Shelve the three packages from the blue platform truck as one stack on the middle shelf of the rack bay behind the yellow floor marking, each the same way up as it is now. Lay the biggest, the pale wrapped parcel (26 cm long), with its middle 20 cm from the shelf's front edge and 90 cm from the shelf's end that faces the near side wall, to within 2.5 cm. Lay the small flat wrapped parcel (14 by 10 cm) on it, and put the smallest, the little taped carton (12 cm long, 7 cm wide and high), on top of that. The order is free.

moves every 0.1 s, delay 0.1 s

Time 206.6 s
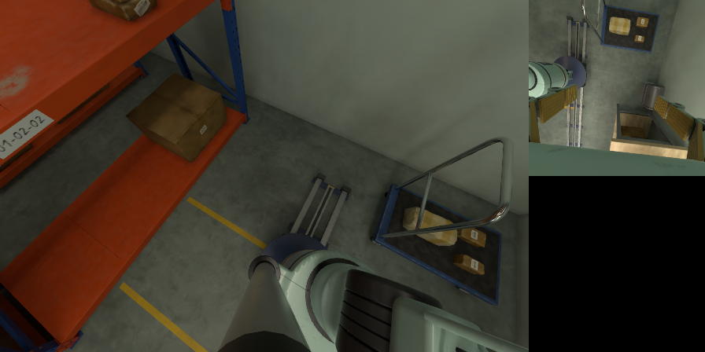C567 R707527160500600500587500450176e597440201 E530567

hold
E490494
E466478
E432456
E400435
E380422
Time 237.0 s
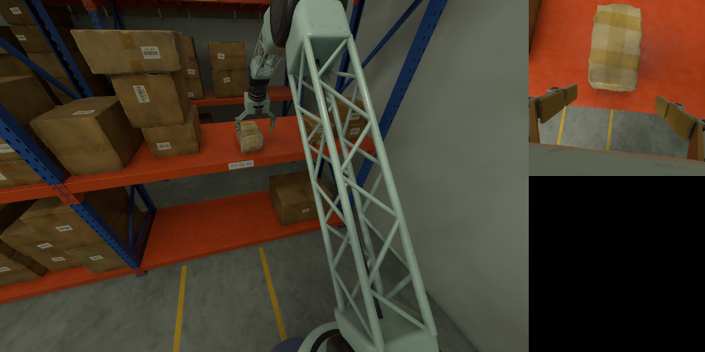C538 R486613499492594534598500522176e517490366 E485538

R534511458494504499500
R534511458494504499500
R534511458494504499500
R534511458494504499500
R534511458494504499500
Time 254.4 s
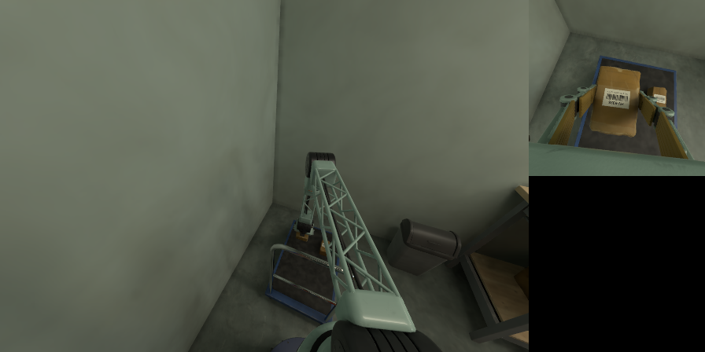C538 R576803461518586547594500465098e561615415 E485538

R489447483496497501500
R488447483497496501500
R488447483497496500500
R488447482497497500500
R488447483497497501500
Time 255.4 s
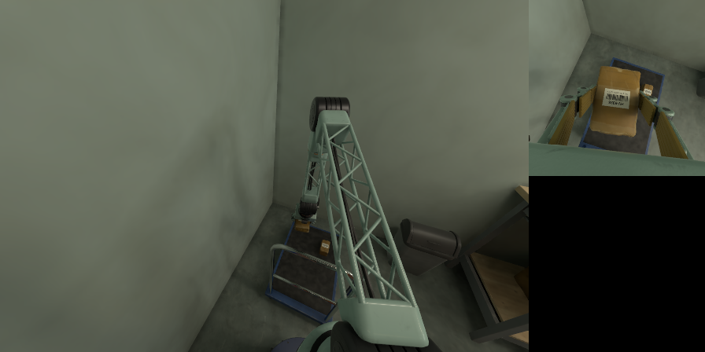C538 R564747442511590542598499478098e555555408 E485538

R488447482497496501500
R488447482497497501500
R488447483496497501500
R488447483496496501500
R489447482497496501500
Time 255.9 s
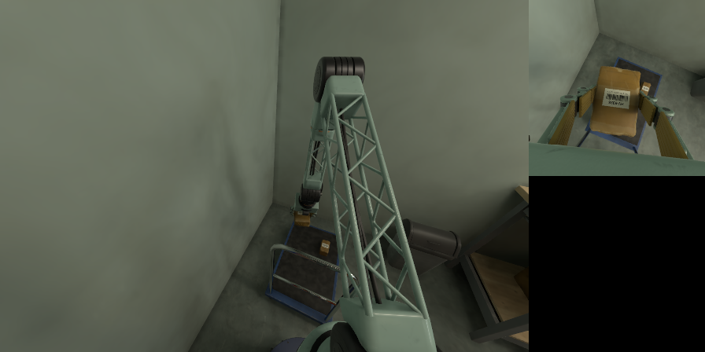C538 R557718432507592538599499485098e551526396 E485538

R489446482498496501500
R488447482497496500500
R488447482497496500500
R488446483497497501500
R488447482497497501500
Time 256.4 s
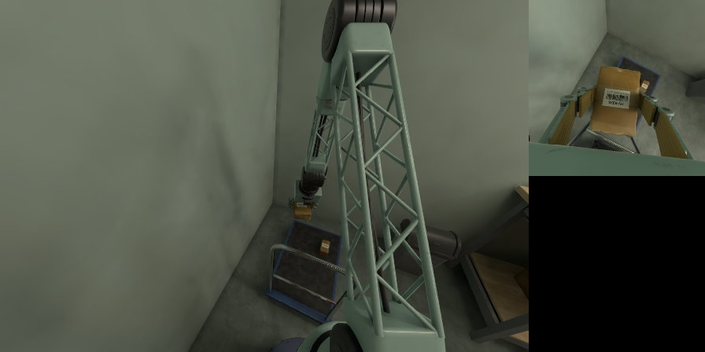C538 R551690422504594535600498492098e547497376 E485538

R488447482497496501500
R488447483498496501500
R488446482497496501500
R488446483497496501500
R488447483497497501500
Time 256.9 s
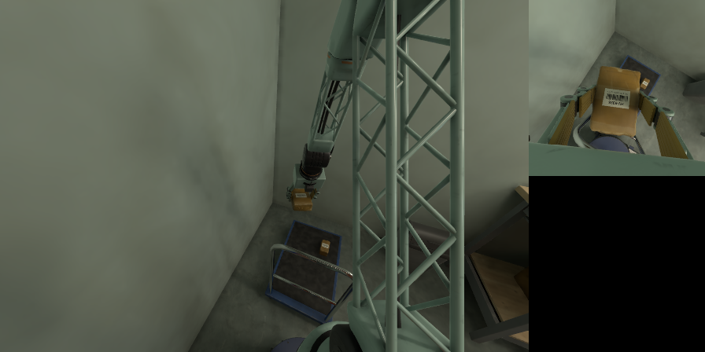C538 R545662413501595531600499499098e544473349 E485538

R488448484498497501500
R488451484498497500500
R490458487498497500500
R492466490498498500500
R494480494
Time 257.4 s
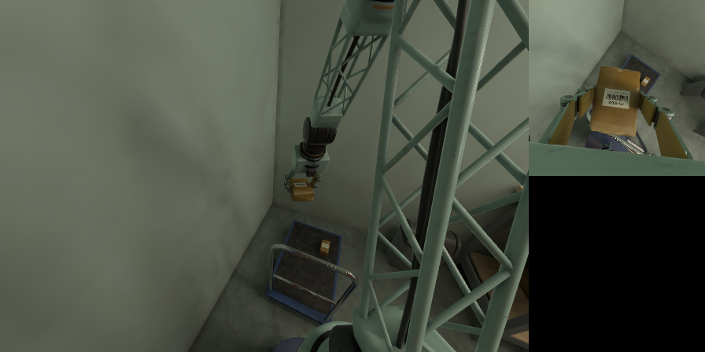C538 R539637405499596528600500505098e543456321 E485538

R497492498
hold
hold
hold
R500499500500499500500 B499500503
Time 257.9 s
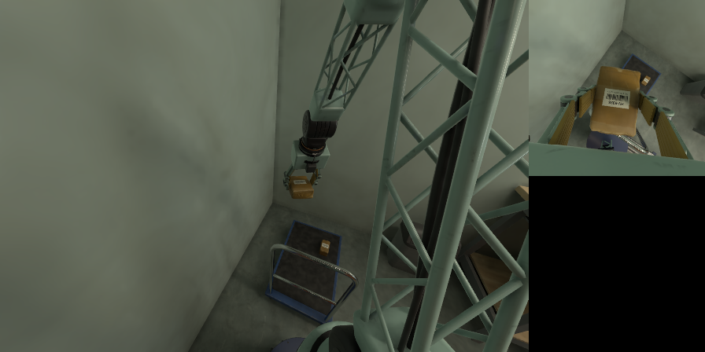C538 R538634404499596527600500505098e542454316 E485538

B499499507
R500499499 B499498512
B498497517
B497496522
B496496527
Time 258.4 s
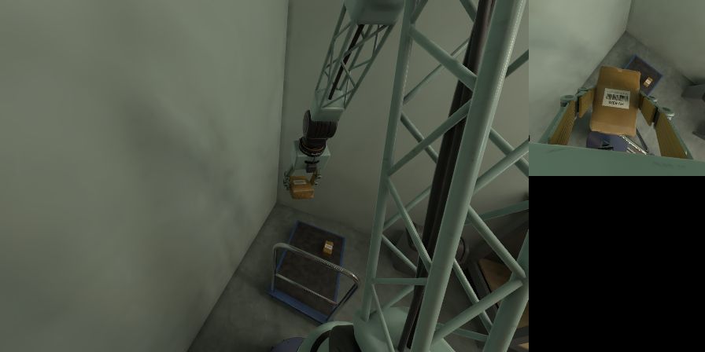C538 R538634404498596527600500506098e543454316 E485538

B495495532
B494494536
R501499500500500501500 B492492541
B491491545
B490491549
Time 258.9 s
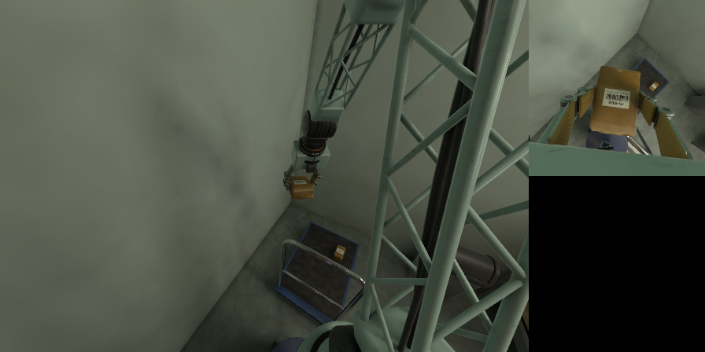C538 R539634404499596527600500505098e543454316 E485538

B488490553
B485489558
B483488562
R499499499 B481487565
B478488567
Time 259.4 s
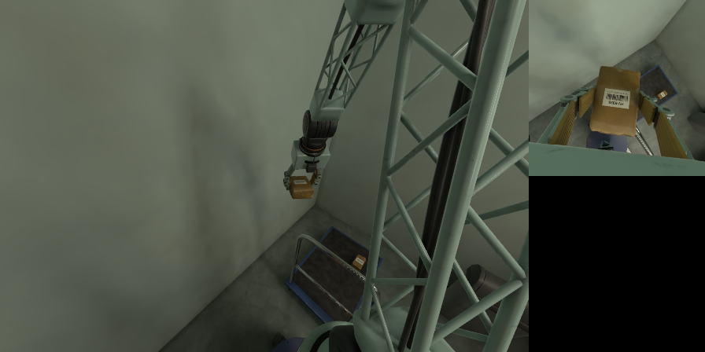C538 R539634404499596527600500505098e543454317 E485538

B475488571
B473488574
B470488576
B467489579
B464492581
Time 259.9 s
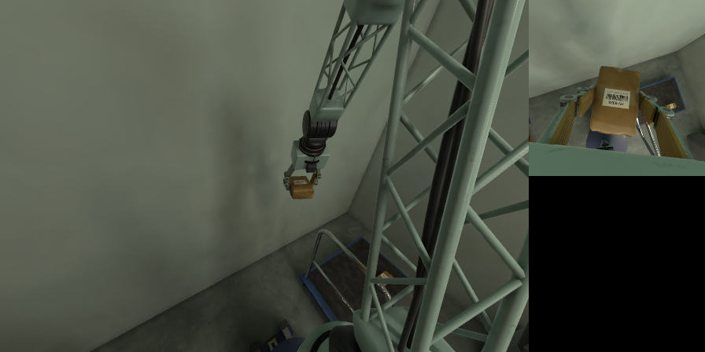C538 R539634404499596527600500505098e544454318 E485538

B462494582
B460494584
B458497585
B457501586
B457503587
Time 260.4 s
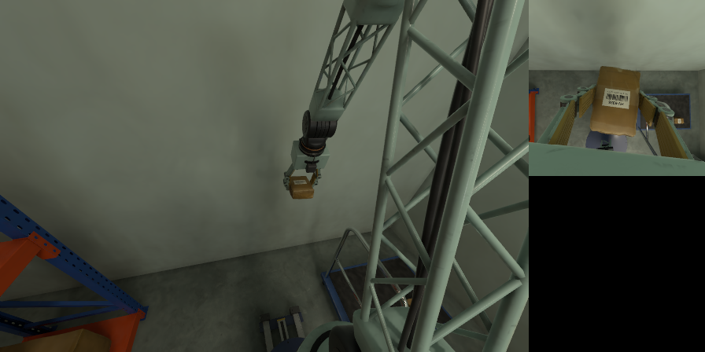C538 R538634404499596527600500505098e544454318 E485538

B456505588
B457509587
B458512587
B459514586
B460517585
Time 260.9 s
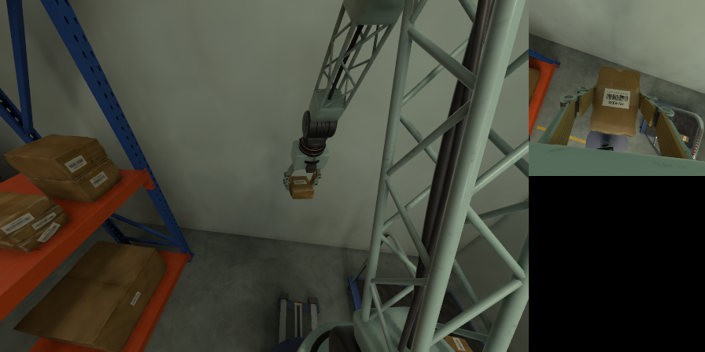C538 R539634404499596527600499505098e545454318 E485538

B462519584
B465520583
B469521582
B472522579
B474522577
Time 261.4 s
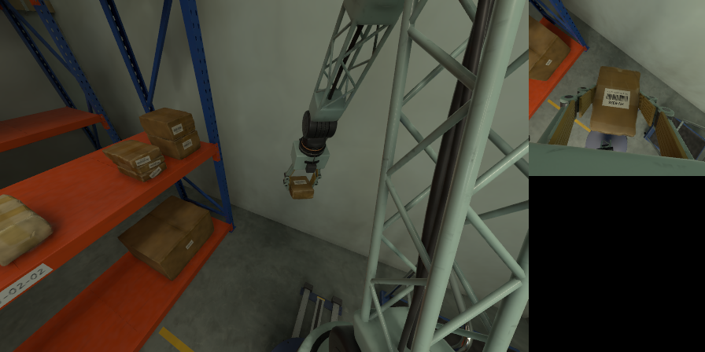C538 R539634404499596527600499505098e545454318 E485538

B477522574
B480523572
B483522569
B485520566
B487519562
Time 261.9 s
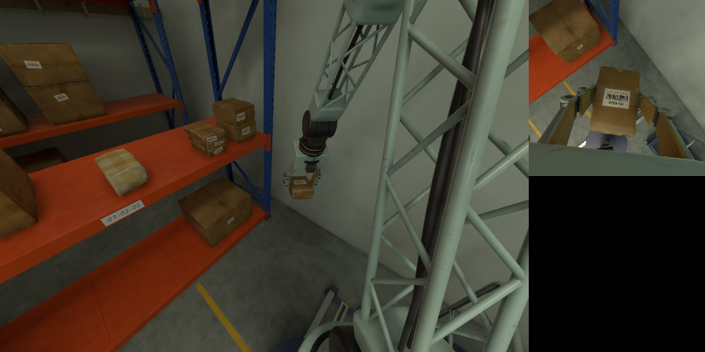C538 R539634404499596527600499505098e545454317 E485538

B490518558
B492516554
B493515551
B494513547
B495512542
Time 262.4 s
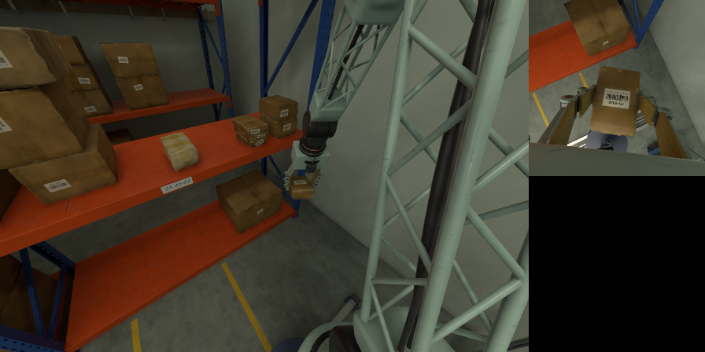C538 R538634404498596527600500505098e544454316 E485538

B497510537
B498508533
R500499500500500500500 B498507528
B498506523
B499505519
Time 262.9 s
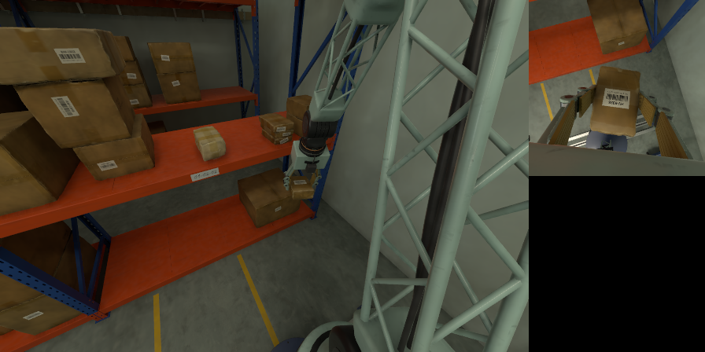C538 R538634404499596527600500506098e543454316 E485538

B500503514
B500502509
hold
hold
hold
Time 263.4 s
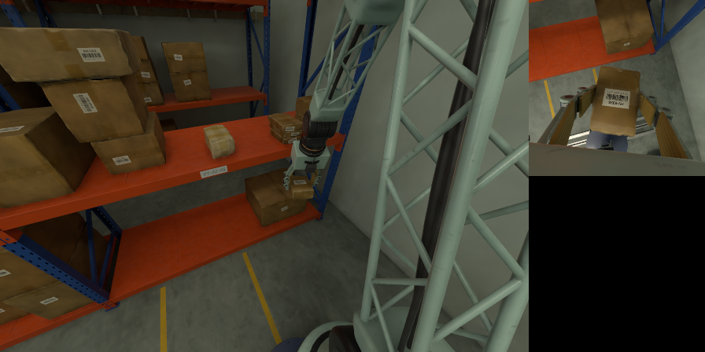C538 R538634404499596528600500505098e542454316 E485538

hold
hold
R488494511501499500500
R476488523502498500500
R468484532501497500500
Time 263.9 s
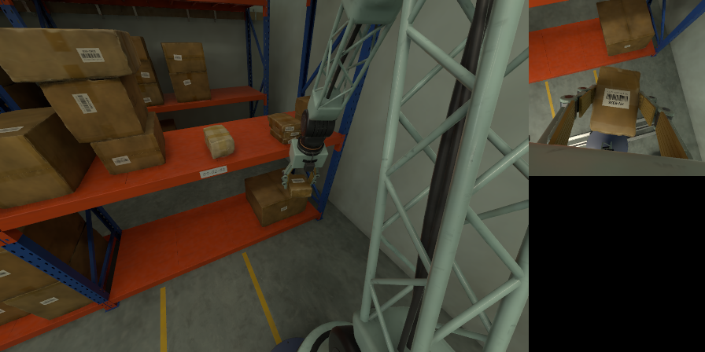C538 R535633407498596529600500506098e541454316 E485538

R465483535502496501500
R463483536503496502500
R462482536505496502500
R463482536505496502500
R463482536504496503500
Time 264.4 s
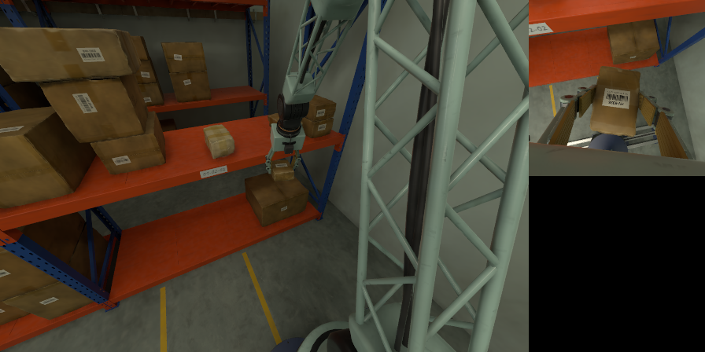C538 R516624426497595531599499513098e534456320 E485538

R463483536504496503500
R463482536504496502500
R463482536504497502500
R463482536504497502500
R463482536505496502500
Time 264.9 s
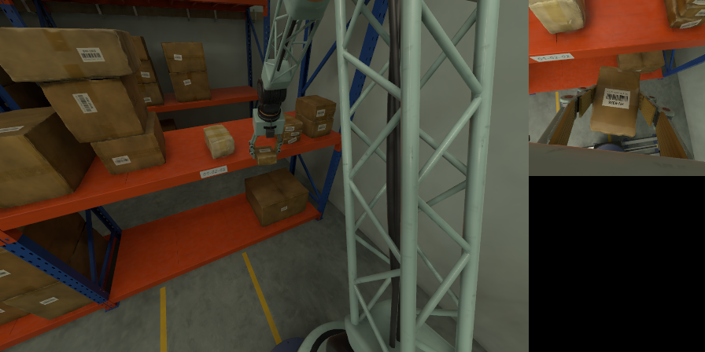C538 R496615445493594534598500518098e526460327 E485538

R463483536505496502500
R464483537505496502500
R464484536504496502500
R463485536504496502500
R462487538505496502500
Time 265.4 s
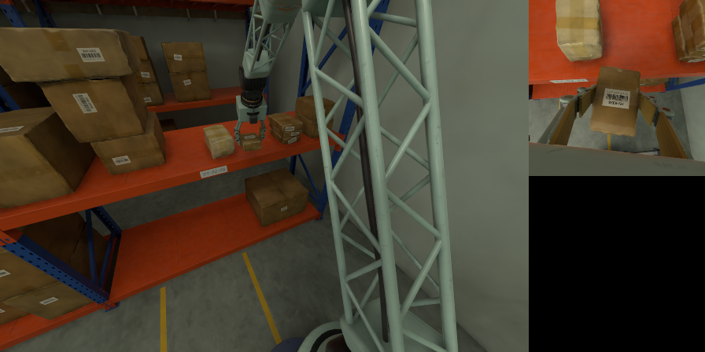C538 R477606465490592538597501525098e518467336 E485538

R462489538505496502500
R462490537505496502500
R462493537505497502500
R462494538505497502500
R462496539505496503500
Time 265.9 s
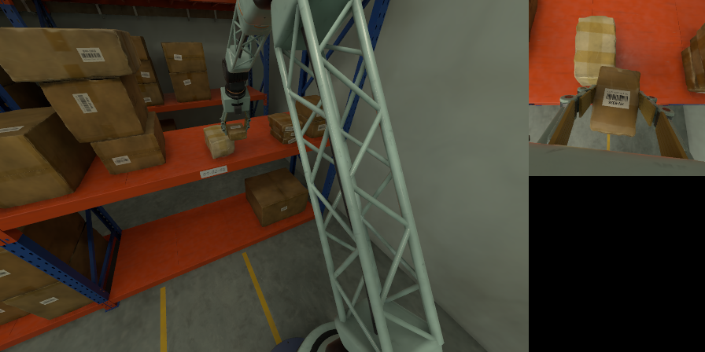C538 R456601485486590542595500531098e508477348 E485538

R462497538504496503500
R462498538505496502500
R462499538505496502500
R462500538506496502500
R463501538506496502500
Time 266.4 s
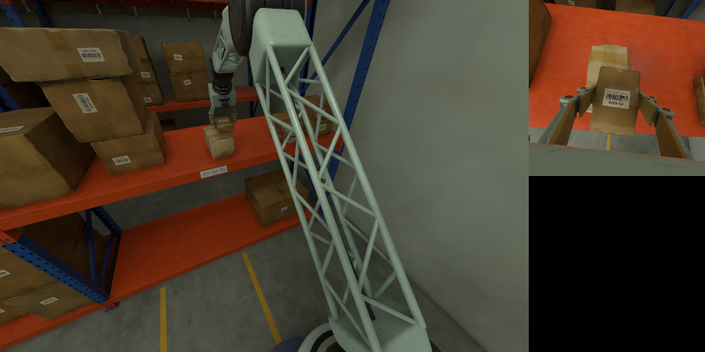C538 R435600506482588544593500538098e498493362 E485538

R467508533505497502500
R473515528504498502500
R483522519504498502500
R492524509503499502500
R499520502
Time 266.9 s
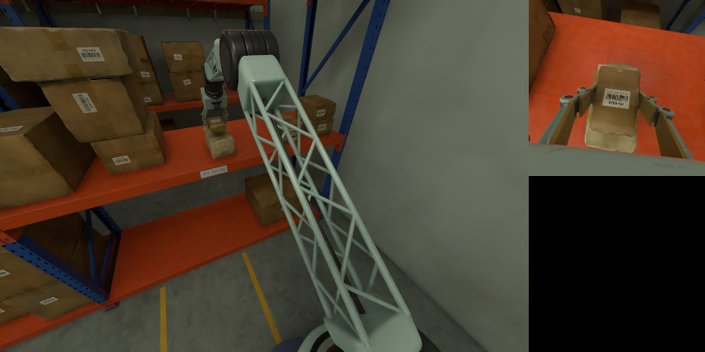C538 R421607520479586547591499542098e488512375 E485538

R501514500
R502507499
R501502500
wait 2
R500501500500500500532
hold
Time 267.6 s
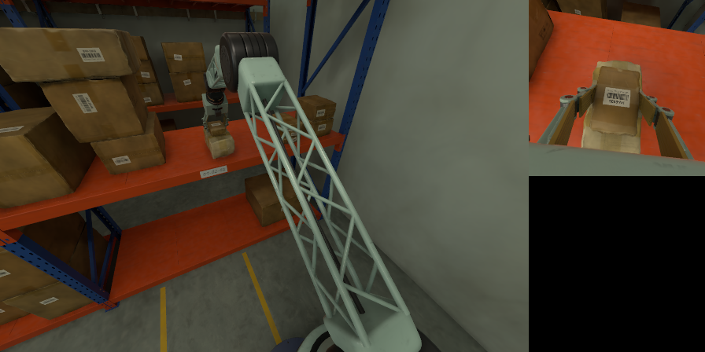C538 R421613521478585548591500542098e488513376 E485538

R500501500
hold
hold
hold
R503495494
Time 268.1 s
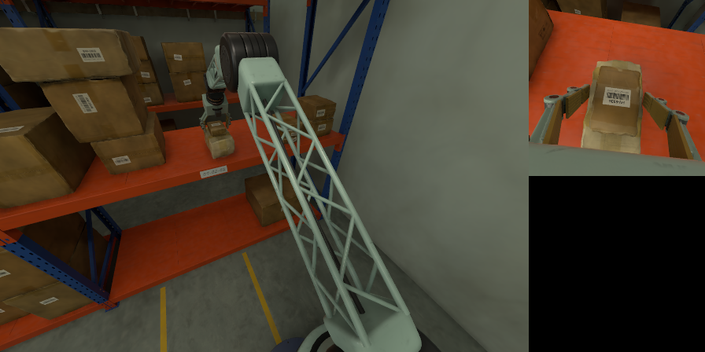C538 R421613521478585548591500542130e488513376 E485538

R508487483
R514477471
R518472463
R522473459
R526476457497501499500
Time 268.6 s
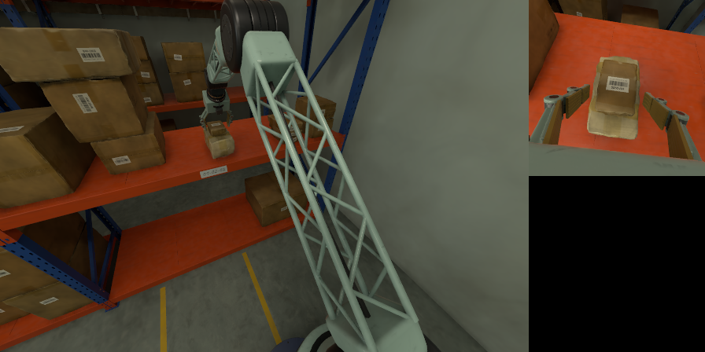C538 R426605510477584550591500542131e493499365 E485538

R531485458495502499487
R536495460494503498500
R540504462493503498500
R541510463492504498500
R542513465492504497500
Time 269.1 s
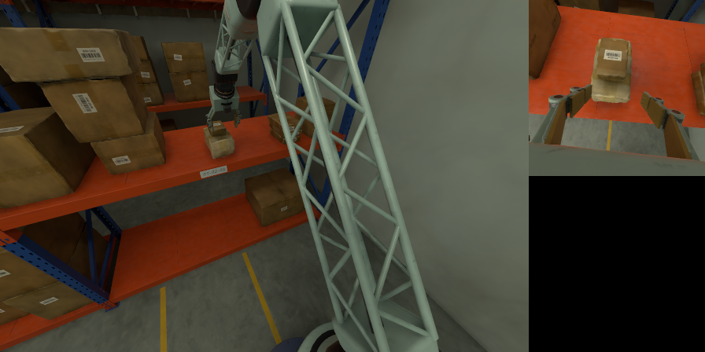C538 R443598488479586547592501539118e504479348 E485538

R543514466492504497500
R543514466492504497500
R542513466492505497500
R542514465492505497500
R542513465493504497500
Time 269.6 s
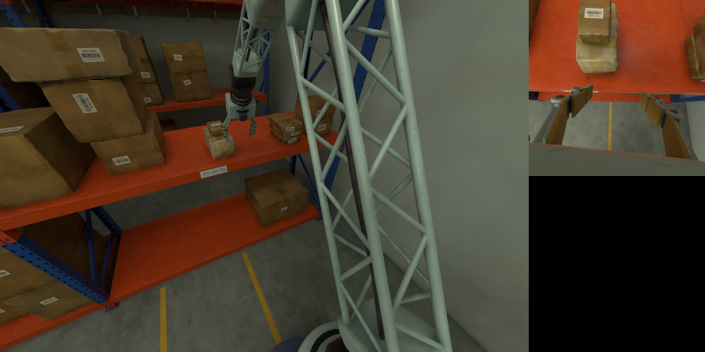C538 R466605469485590540595503531117e514469339 E485538

R543514466493504497500
R543514466492505498500
R543514465492505498500
R543513465492505497500
R542513465492504497500
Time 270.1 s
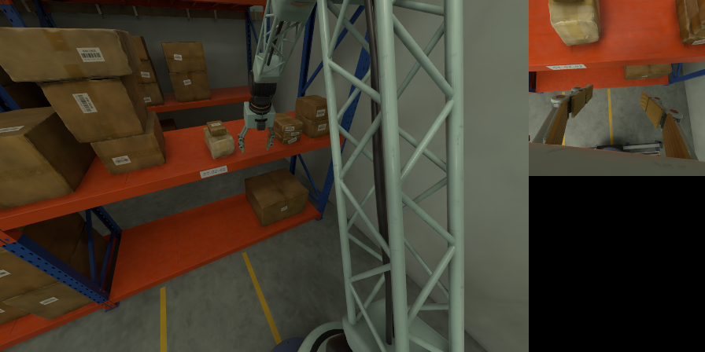C538 R489612450489594532597504523118e523463331 E485538

R542514466493504497500
R543514465493505497500
R542513465493505497500
R542513466492504497500
R543514466492504497500
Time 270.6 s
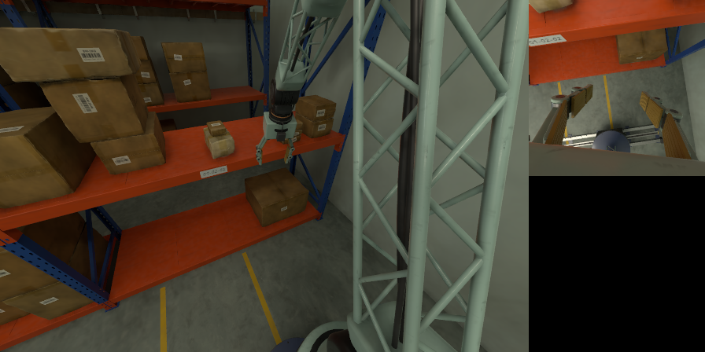C538 R511619431494597523599503515117e532458324 E485538

R542514467493505497500
R540512468494504497500
R536511471494504497500
R531510475494503498500
R522507483495502498500
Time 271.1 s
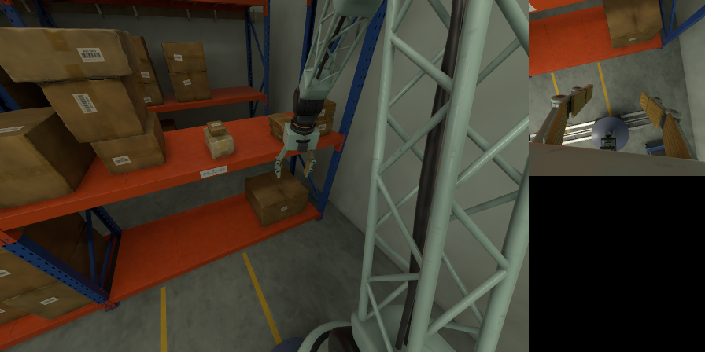C538 R533626413497599515600502508118e540456320 E485538

R510503492
hold
hold
hold
B500500499
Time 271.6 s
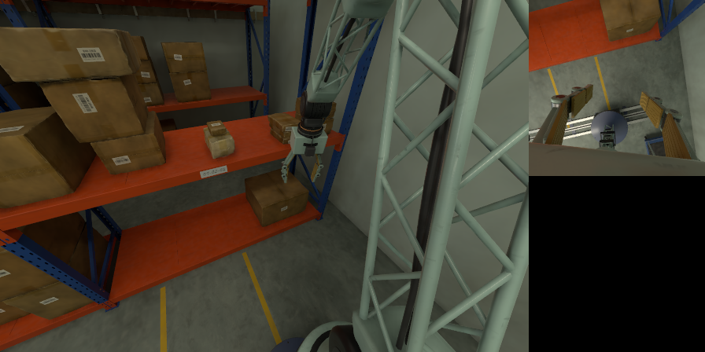C538 R538627409499599511600501506118e542456320 E485538

B500499496
R501500500 B500498491
B500497486
B501496481
B501495476
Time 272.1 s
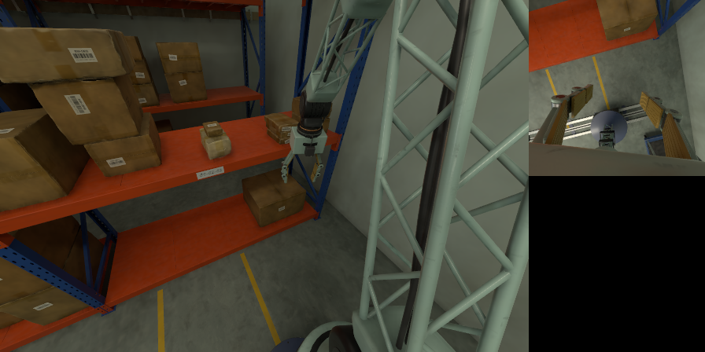C538 R538627409499599510600500506118e542456320 E485538

B501494471
B502493467
B502492463
B503490458
B504488453
